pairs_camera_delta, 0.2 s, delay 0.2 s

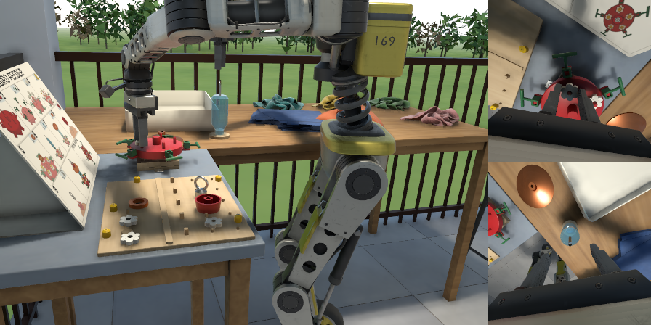R -79 -323 1296, -3 95 32, 10 -32 94, 76. L -269 -60 1028, -3 95 32, -52 -29 80, 32. Base. Camera 1163, 3 -95 -32

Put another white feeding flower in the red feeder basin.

R: position x=+0 y=+0 z=+0 rotation rx=+0.0 ry=+0.0 rz=-0.1 | L: position x=+0 y=+8 z=+3 rotation rx=+0.0 ry=+0.0 rz=+0.1 grip=-32 | base forward=+0 left=+0 turn_left=+0.0
